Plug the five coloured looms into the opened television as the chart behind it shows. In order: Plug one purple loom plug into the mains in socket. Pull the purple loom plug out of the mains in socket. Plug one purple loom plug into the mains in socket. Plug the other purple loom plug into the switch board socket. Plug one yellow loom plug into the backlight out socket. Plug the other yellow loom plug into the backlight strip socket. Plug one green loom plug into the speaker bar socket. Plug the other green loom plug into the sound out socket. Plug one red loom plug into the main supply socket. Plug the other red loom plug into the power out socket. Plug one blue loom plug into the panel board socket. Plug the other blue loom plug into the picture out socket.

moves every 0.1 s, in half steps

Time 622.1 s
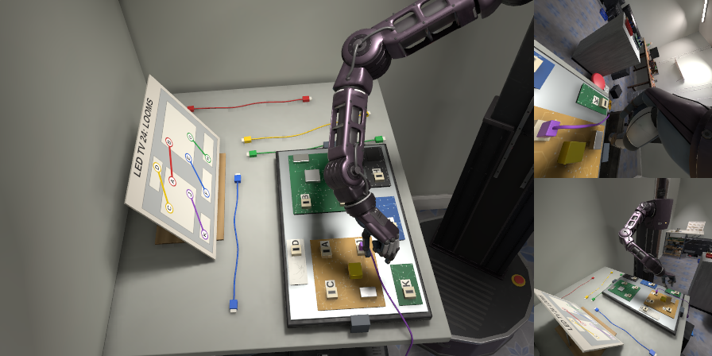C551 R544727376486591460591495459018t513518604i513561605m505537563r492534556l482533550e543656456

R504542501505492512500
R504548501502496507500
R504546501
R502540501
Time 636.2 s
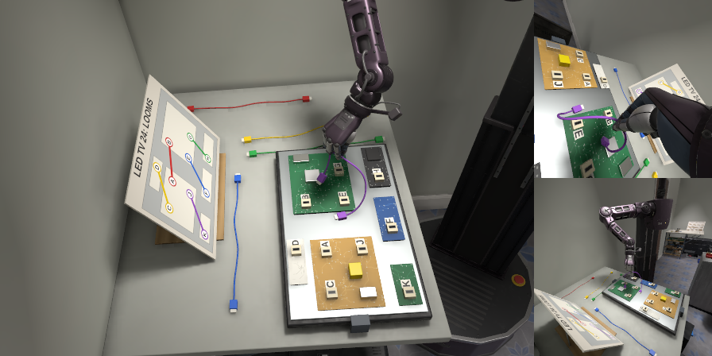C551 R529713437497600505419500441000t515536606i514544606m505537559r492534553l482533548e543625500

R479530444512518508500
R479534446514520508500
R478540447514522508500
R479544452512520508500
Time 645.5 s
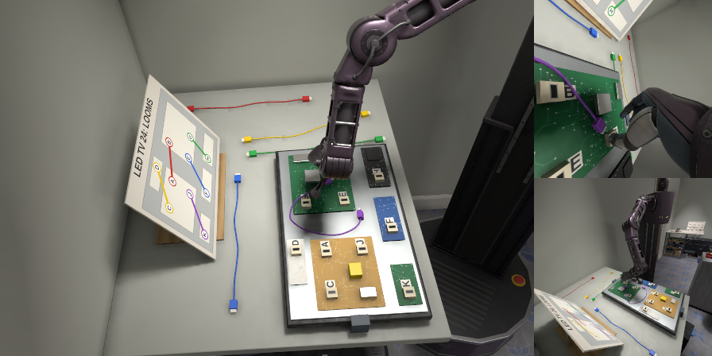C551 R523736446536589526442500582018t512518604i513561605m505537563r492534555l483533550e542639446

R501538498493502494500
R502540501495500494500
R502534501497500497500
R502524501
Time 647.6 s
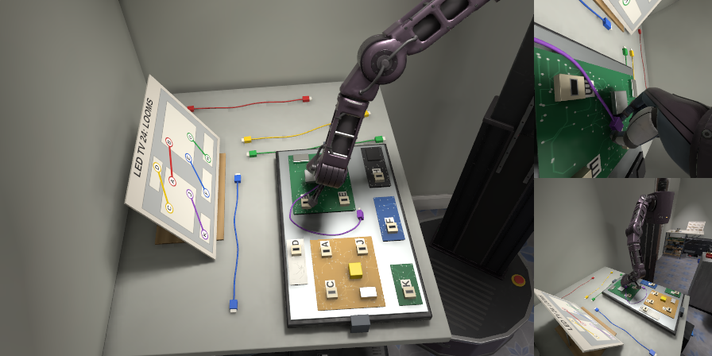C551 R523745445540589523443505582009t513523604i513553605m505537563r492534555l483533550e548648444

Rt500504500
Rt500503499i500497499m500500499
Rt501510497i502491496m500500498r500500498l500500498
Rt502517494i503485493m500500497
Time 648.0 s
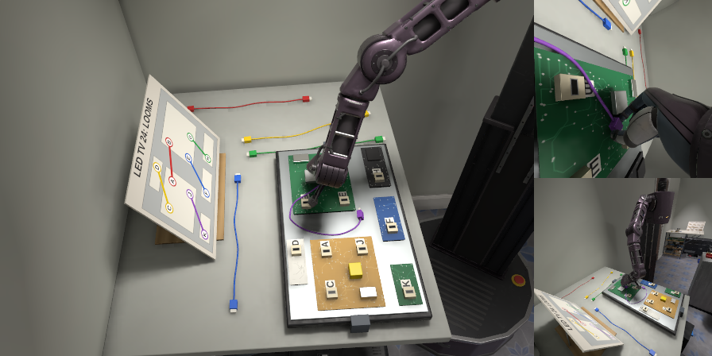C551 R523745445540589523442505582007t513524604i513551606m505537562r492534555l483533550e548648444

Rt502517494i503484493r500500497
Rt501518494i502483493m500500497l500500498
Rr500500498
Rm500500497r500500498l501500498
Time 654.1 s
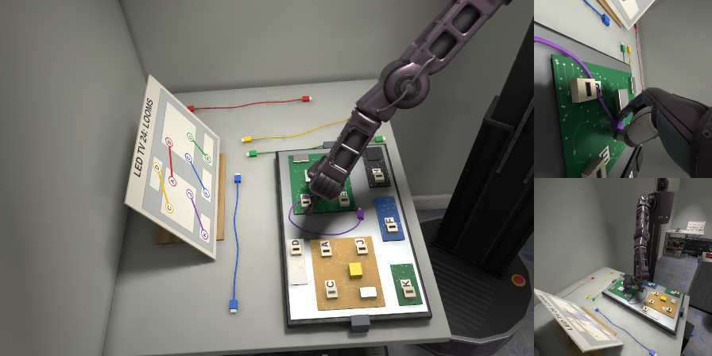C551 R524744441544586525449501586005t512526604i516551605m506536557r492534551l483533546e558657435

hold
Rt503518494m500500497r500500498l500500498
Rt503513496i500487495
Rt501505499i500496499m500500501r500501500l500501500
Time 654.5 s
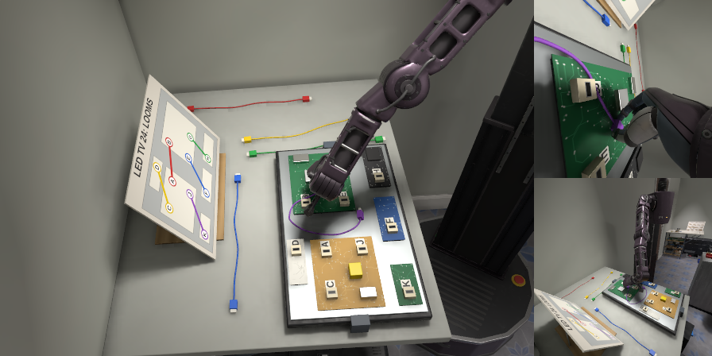C551 R524744441544586525449501586005t512526604i516551605m506536554r492534550l482533545e558657435

Rt500499500i500501500r500500501l500500501
Rt500497500i501503500
Rt500496500i501503500
hold
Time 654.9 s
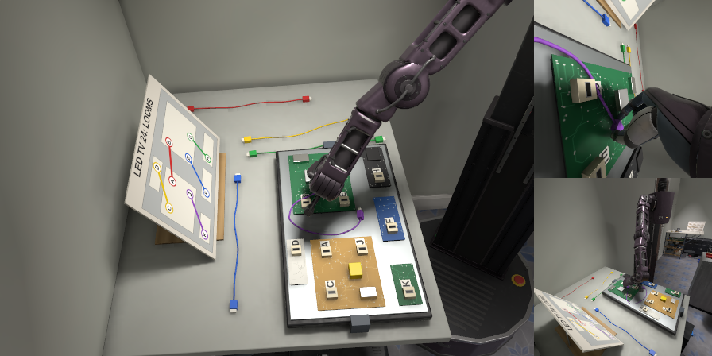C551 R524744441544586525449501586009t512523604i516554605m506536556r492534550l482533546e558657435

Ri500502500m500500501r500500501l500500501
Ri498502500m500500504r500500502l500499502
Rm500500504r500499502
Ri498501500m500500504r500500502l501499502
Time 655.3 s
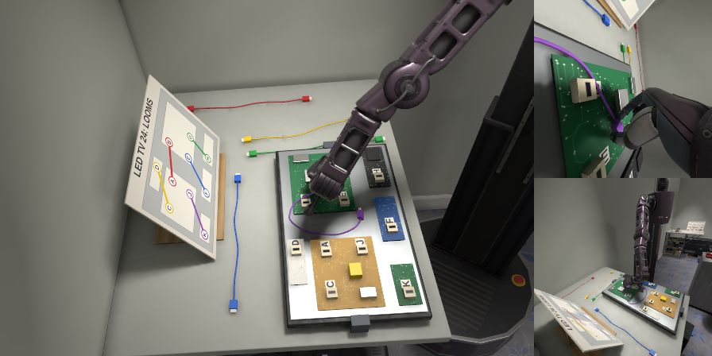C551 R524744441544586525449501586012t512522604i515556605m506536559r492534552l482532547e558657435

Ri498501500r500500502
Rm500500502r500500502
Rl500500501
Rr500500502
R502500501
R502504501l500501501e503508497
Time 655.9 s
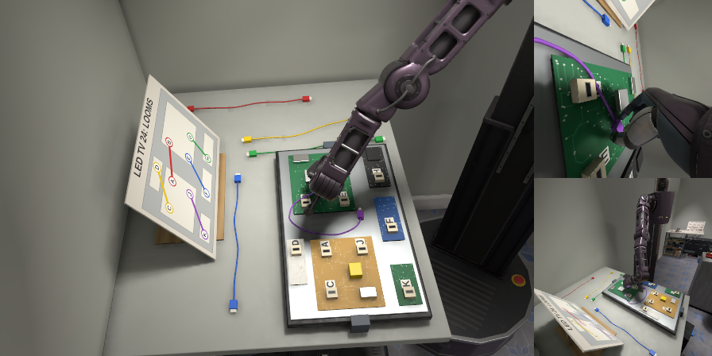C551 R523744441544586525449501586013t512522604i513557605m506536562r492533555l482532549e559658435

R504506499e498506499
Re498502501
hold
hold
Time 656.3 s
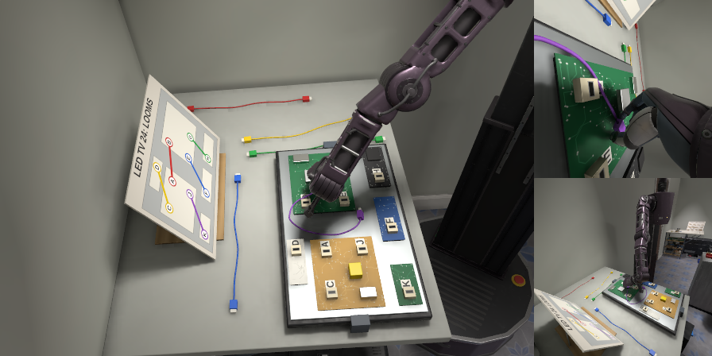C551 R524745441544586525449501586013t512521604i513558605m506536562r492534556l482533550e559659435

Rt500502500i500497500
Rt500505500i500495500
Ri500495500
Rt501504500i501494500
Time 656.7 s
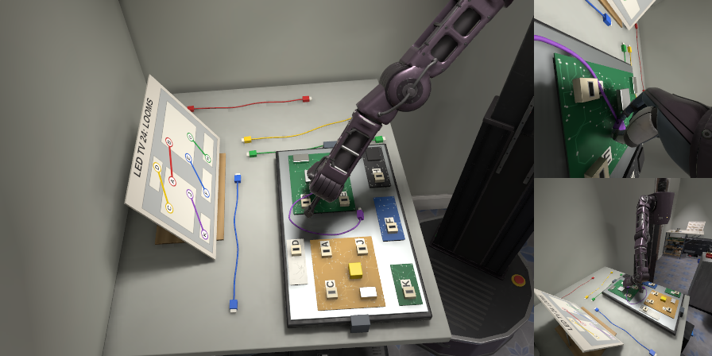C551 R524745441544586525449501586008t512525605i513554606m506536562r492534556l482533550e559659435

Rt501504500i501494500
Rt501504499i501494498
Rt501511496i502488495m500500498r500500498l500500498
Rt501516494i503484493m500500497
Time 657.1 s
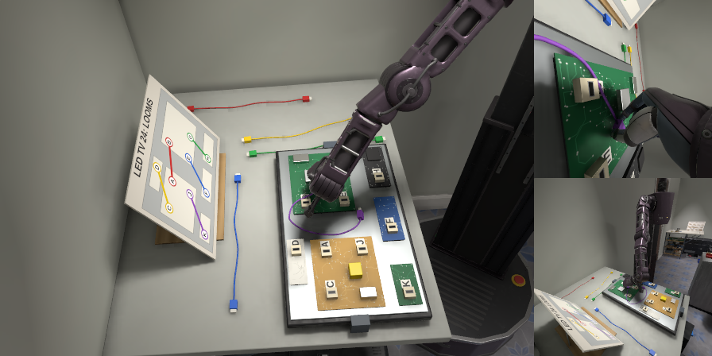C551 R524745441544586525449501586006t513526604i513552605m506536561r492534555l482533549e559659435

Rt501512496i502490496r500500497l501500498
Rt500508498i501494499m500500497l501500498
Rm500500497r500500498
Rr500500498l500500498
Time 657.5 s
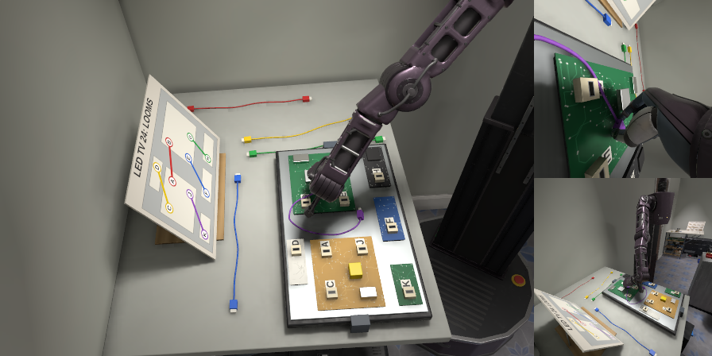C551 R524745441544586525449501586006t512526604i513552605m506537557r492533552l483533547e559659435

Rt501507498i501493498m500500497r500500498l500500498
hold
Rt501509497i501491497m500500498r499500498l500501498
Rt501510497m500501498r499500498
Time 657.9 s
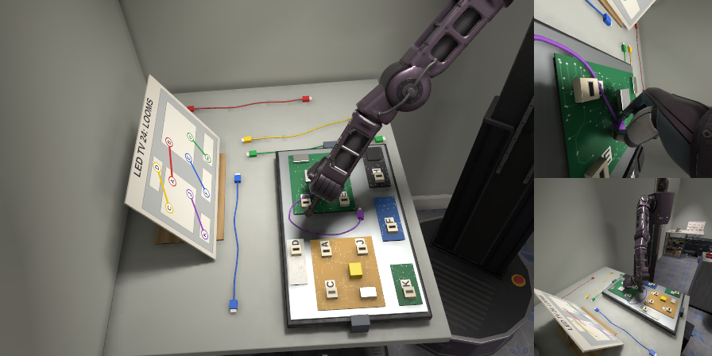C551 R524745441544586525449501586006t512526604i513552605m506537555r492533550l482534544e559659435

hold
Rr500501498l500501499
hold
Rm500500499
hold
Rr500501499
Rt502513496i502488496
hold
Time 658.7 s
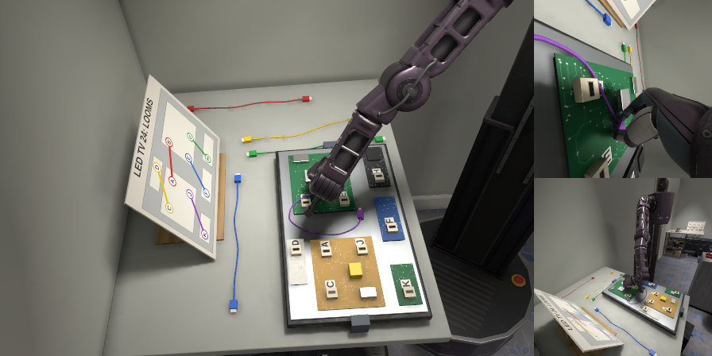C551 R524745441544586525449501586006t513526604i513552605m506538553r492535547l482535543e559659435

Rr500501499
Rt501513496
R502496501
R502490501
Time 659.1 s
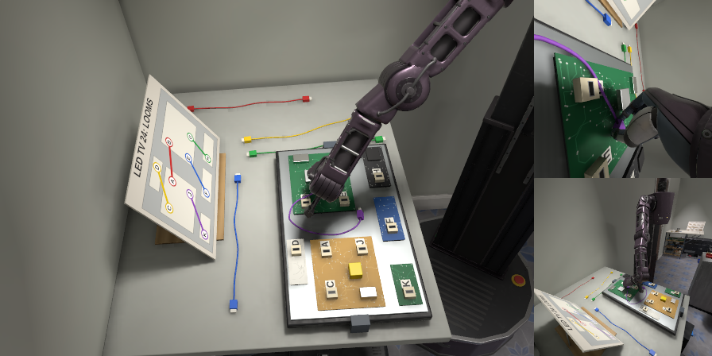C551 R524745441544586525449501586006t513526604i513552605m506538553r492536547l482535543e558658435

R502480501498500499500
R501470502494498500500
R501458504485496500500
R503448505477494499500t502514496i502487496
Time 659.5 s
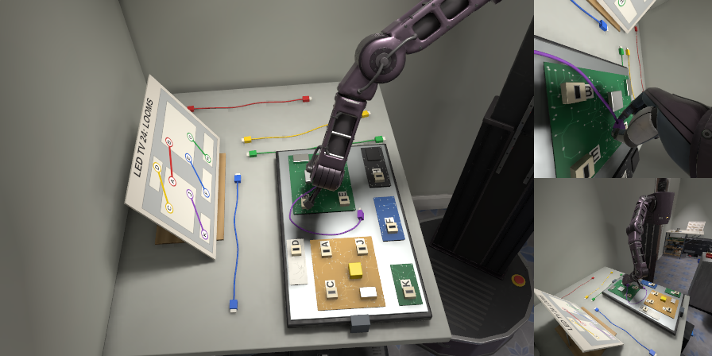C551 R523738441543588520447507584006t512526604i513552605m506538553r492536547l482535543e546646442

R507442506469492499500t502517494i503484494
R508438509460492500500t502520493i503481492
R508440509453490503500t503522491i504478490e468426620
R508442509451488504500t503525490i505476489
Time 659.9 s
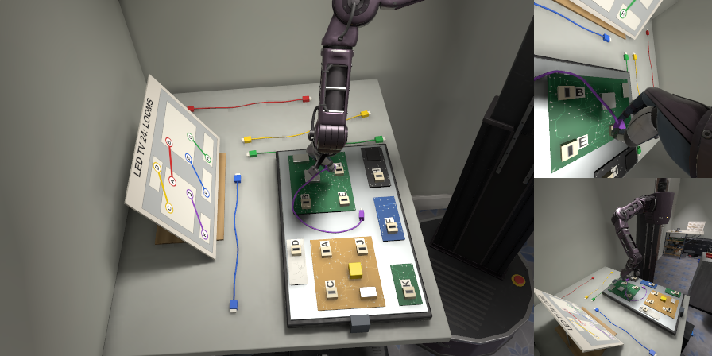C551 R523727442541591497441529575005t513527604i513551605m506537553r492536547l482535543e536628462

R506442508450488508500t503527488i505474487
R507442506449488510500i505473487
R507444506450488514500t503528487
R506442508451488517500t504527487
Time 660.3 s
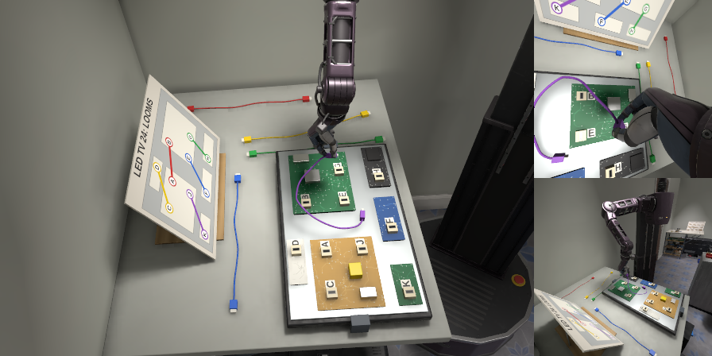C551 R524715443535588468432547556005t512528604i514552605m506537553r492536547l482535543e537618486

R506440508452490519500
R506440508452490521500
R506438508453490523500
R506434508455490526500
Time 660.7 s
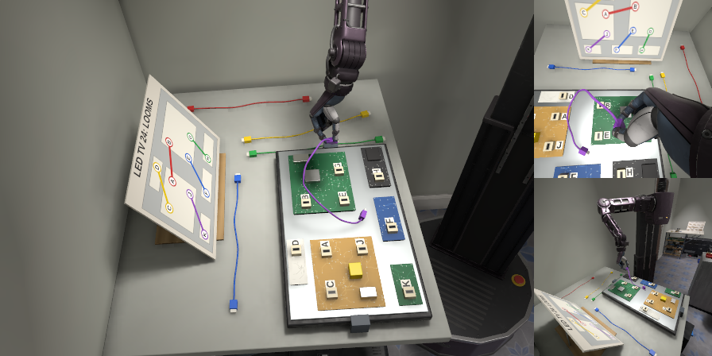C551 R524702444525578442421551534004t512528604i514552605m506537553r492536547l482535543e547611506

R506426508460490530500
R507418506462490535500
R506410508468490536500
R505404512476488539500e591506571
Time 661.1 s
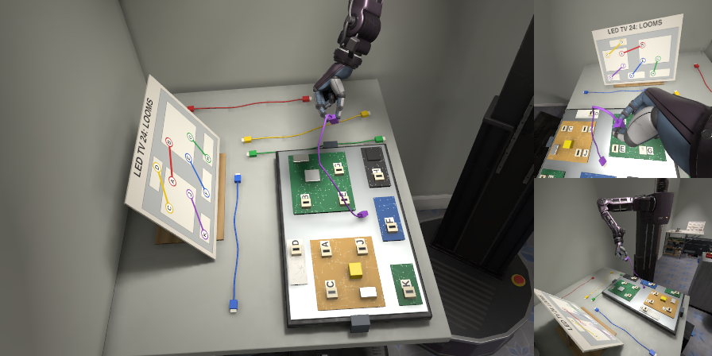C551 R525681445511565425407533515004t512528604i514552605m506537553r492536547l482535543e565608525

R500402521487486538500
R493404529498482535500
R490422533508478523500
R487446529515474513500
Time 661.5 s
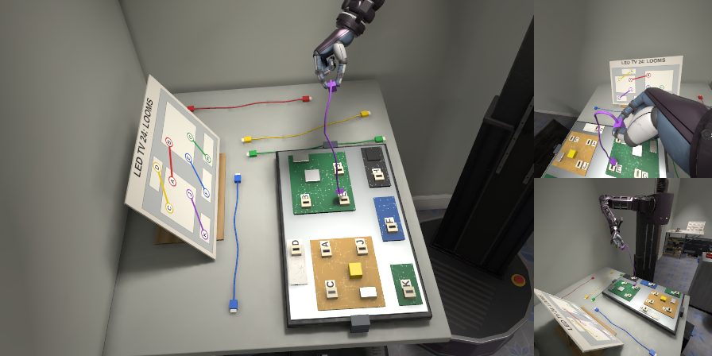C551 R524666452509567427401517503004t512528604i514552605m506537553r492536547l482535543e574600530

R485478516519470499500
R485510500518468489500
R490540472515472479500
R493560446511474476500t505526488i505472486
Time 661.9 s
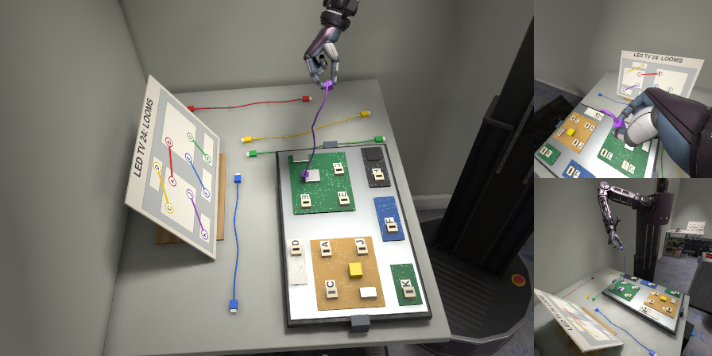C551 R522670450530573439405526484004t512528604i514552605m506537553r492536547l482535543e563584518

R500574425504480478500
R503576415499486483500t504523490i504475488
R502566417495494488500t504526488i506472486
R503554428493498494500
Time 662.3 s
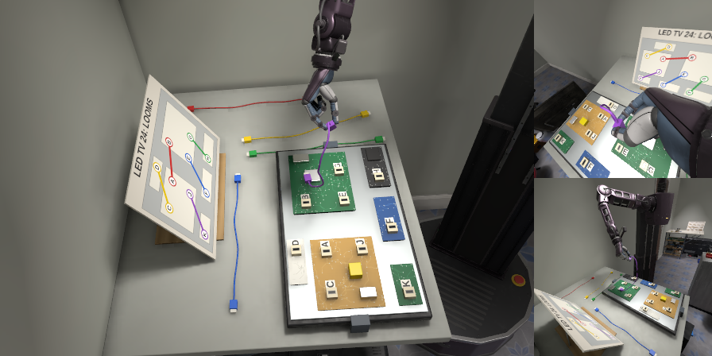C551 R522684434544568442410537475004t514528604i513552605m506537553r492536547l482535543e547594504

R502544438492502498500
R502540438492502500500
R501542434489506501500
R502546432489510503500e508612502
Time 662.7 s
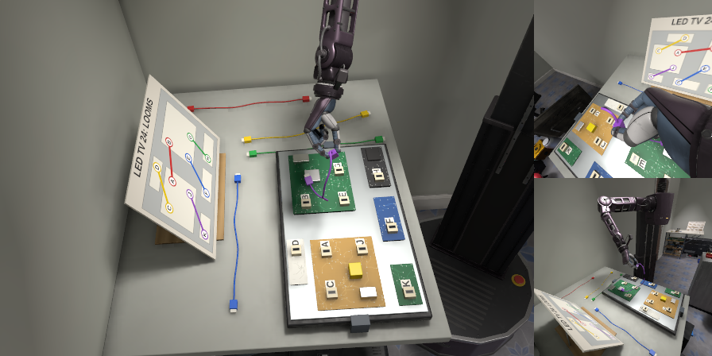C551 R522693421543564436410535475004t514528604i513552605m506537552r492536547l482535543e543609500

R503548428488512505500e522636503
R511558422489514509500
R518568413487518517500
R531576417487520521500
